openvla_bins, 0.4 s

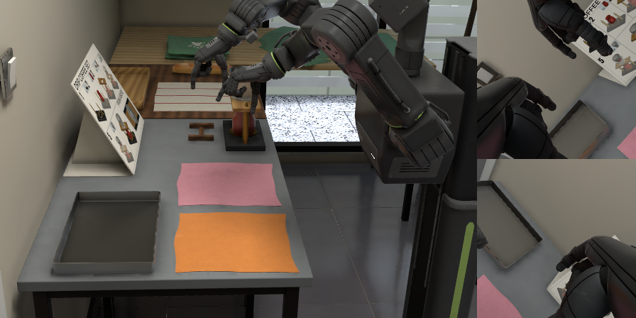R -74 -186 1652, -3 91 41, -97 8 -24, 46, tips 13 -1 104, 13 79 105, 5 36 62, -8 34 56, -18 33 50. L -6 -132 1578, -32 87 36, 94 34 3, 51, tips 13 4 105, 13 -82 106, 5 -37 63, -8 -33 56, -18 -33 50. Base. Camera 795, 2 -91 -41

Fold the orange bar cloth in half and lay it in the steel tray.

128 128 128 128 128 128 143 128 129 128 127 128 128 128 128 128 128 128 128 128 128 128 128 128 128 128 128 128 125 128 120 128 128 137 129 128 128 127 128 128 127 128 128 128 128 128 128
